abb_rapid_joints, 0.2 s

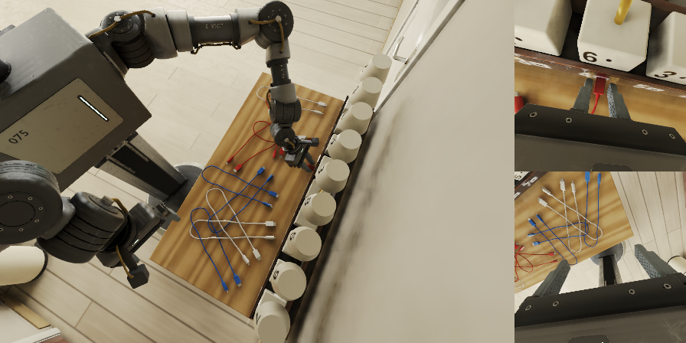R joints 124 6 -101 102 -75 32 -172, 457 -31 1210, 0 0 -100, 0 -100 0, 110. L joints 79 60 -117 100 -26 -40 -50, 572 465 887, 59 17 -79, 27 -96 0, 27. Torso joints 825. Camera 668 110 1728, -26 23 -94, 74 67 -4
T_ROB_R: MoveAbsJ [124.4,5.6,-101.2,102.2,-74.8,31.8,-172.5], vmax, fine, tool0;
T_ROB_R: g_MoveTo 110.0;
T_ROB_L: MoveAbsJ [79.2,60.3,-117.2,100.2,-26.2,-39.7,-49.6], vmax, fine, tool0;
T_ROB_L: g_MoveTo 26.8;
Set_torso [825.2];

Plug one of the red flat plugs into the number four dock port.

T_ROB_R: MoveAbsJ [124.3,5.5,-101.2,102.1,-74.8,31.8,-172.5], vmax, fine, tool0;
T_ROB_L: MoveAbsJ [79.1,60.7,-117.3,100.5,-25.7,-39.7,-50.1], vmax, fine, tool0;
